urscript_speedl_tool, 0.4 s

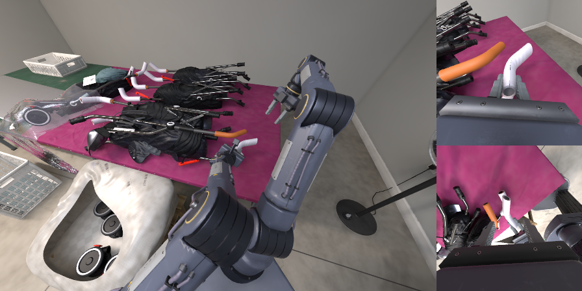R 253 410 551, -39 91 -9, 40 8 -92, 60. L 97 563 487, 41 46 79, 79 25 -55, 24. Camera 1506, 0 74 67, 100 0 0

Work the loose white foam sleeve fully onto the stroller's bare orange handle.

speedl(in_tool([0.000, 0.000, 0.000, 0.00, 0.00, 0.00]), a=5) # right
rq_move(115) # right
speedl(in_tool([0.078, 0.021, 0.004, 0.05, 0.32, 1.16]), a=5) # left
rq_move(207) # left
